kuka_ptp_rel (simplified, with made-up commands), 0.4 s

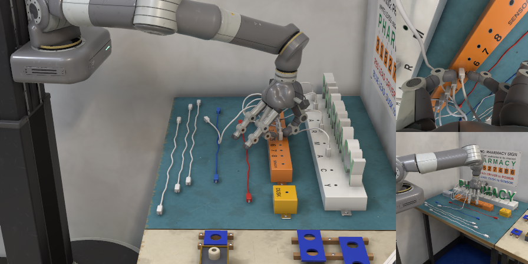R joints 34 81 66 82 130 -84 29, 670 38 851, -7 0 -100, -79 -61 6, 22, tips 0 -24 158, 30 125 157, 0 21 160, -30 124 157. Torso joints 838. Base. Camera 768 -1593 1660, -18 88 -44, 98 18 -3

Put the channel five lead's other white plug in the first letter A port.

PTP_REL {A1 6.89, A2 -4.47, A3 6.09, A4 8.20, A5 -1.71, A6 3.83, A7 0.82}
SET_torso({t1 1.5})
